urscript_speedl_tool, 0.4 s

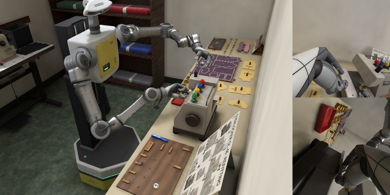R 220 776 1176, 93 12 -34, 35 -6 93, 2, tips 17 38 134, 17 64 135, 7 49 68, -11 42 63. L 301 666 1317, -37 50 -78, -90 0 43, 8, tips 16 -33 134, 17 -68 135, 7 -47 80, -11 -43 71. Base. Camera 894, -2 55 83, 100 4 0

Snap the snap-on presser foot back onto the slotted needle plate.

speedl(in_tool([-0.006, -0.006, 0.059, 0.00, 0.00, 0.00]), a=5) # right
rq_move(255) # right
set_thumb([0.000, 0.000, 0.000]) # right
set_index([0.000, 0.000, 0.000]) # right
set_middle([0.000, 0.000, 0.000]) # right
set_ring([0.000, 0.000, 0.000]) # right
speedl(in_tool([0.000, 0.000, 0.000, 0.00, 0.00, 0.00]), a=5) # left
rq_move(234) # left
set_thumb([0.000, 0.000, 0.000]) # left
set_index([0.000, 0.000, 0.000]) # left
set_middle([0.000, 0.000, 0.000]) # left
set_ring([0.000, 0.000, 0.000]) # left
set_base([0.000, 0.000, 0.000])
